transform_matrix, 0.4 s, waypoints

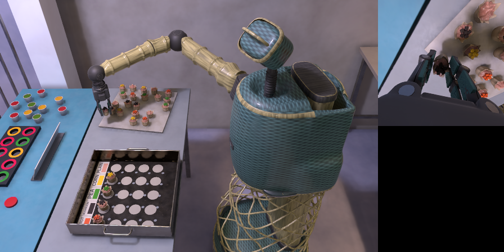R 772 -492 104, 1 1 -100, -99 -15 -2, 34. Base. Camera 530 1080 1261, -10 -75 -65, -98 18 -5
matrix: 0.149 -0.989 0.015 0.772 -0.989 -0.149 0.010 -0.492 -0.008 -0.016 -1.000 0.104; gripper: 0.034
base: 0.000 0.000 0.000

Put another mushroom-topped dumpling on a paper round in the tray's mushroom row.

matrix: 0.351 -0.936 0.010 0.762 -0.936 -0.351 0.005 -0.351 -0.001 -0.012 -1.000 0.128
